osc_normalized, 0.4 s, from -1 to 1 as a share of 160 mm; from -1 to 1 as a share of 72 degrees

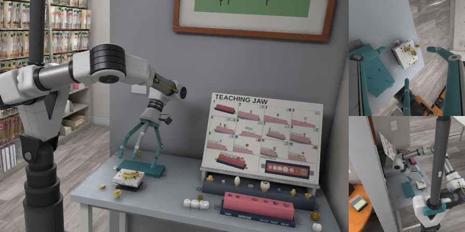R 445 -12 92, -9 -58 -81, -71 -53 46, 131, tips 0 -72 200, 61 35 200, -63 37 200. Camera 881 -980 579, -28 92 -28, 95 31 6

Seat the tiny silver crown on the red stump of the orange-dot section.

[-0.167, 0.171, -0.053, 0.091, 0.074, 0.132, -0.11, 0.000, 0.096, 0.000, -0.084, -0.050, -0.001, 0.076, -0.050, -0.001]
